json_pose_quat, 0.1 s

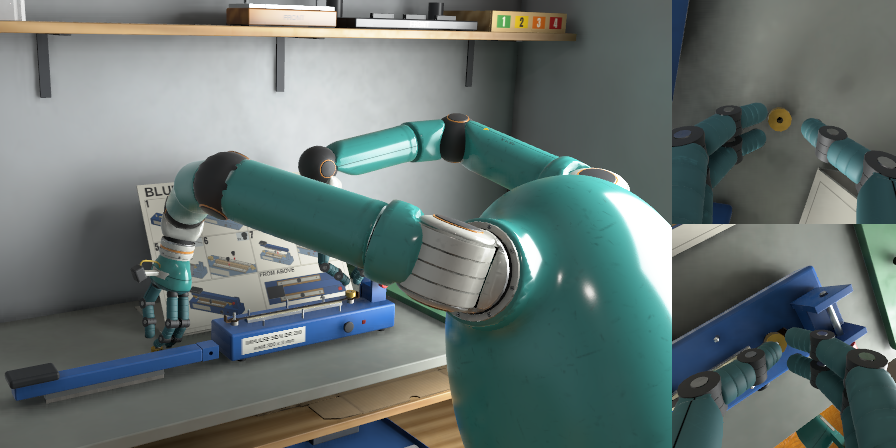R 475 -100 108, -10 -32 -94, -67 -68 30, 3, tips 0 -11 146, 12 9 147, -12 10 146. L 652 223 35, 11 21 -97, 99 -9 10, 27, tips 0 22 146, 12 -21 147, -12 -22 147. Base. Camera -426 1056 578, 61 -75 -24, -77 -63 2
{"right": {"position": [0.475, -0.100, 0.108], "rotation": [0.167, 0.917, -0.362, 0.013], "gripper": 0.003, "thumb": [0.000, -0.011, 0.146], "index": [0.012, 0.009, 0.147], "middle": [-0.012, 0.010, 0.146]}, "left": {"position": [0.652, 0.223, 0.035], "rotation": [0.038, -0.731, -0.672, -0.112], "gripper": 0.027, "thumb": [0.000, 0.022, 0.146], "index": [0.012, -0.021, 0.147], "middle": [-0.012, -0.022, 0.147]}, "base": [0.000, 0.000, 0.000]}

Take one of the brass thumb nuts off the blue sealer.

{"left": {"position": [0.651, 0.225, 0.038], "rotation": [0.014, -0.787, -0.616, -0.038], "gripper": 0.026}}
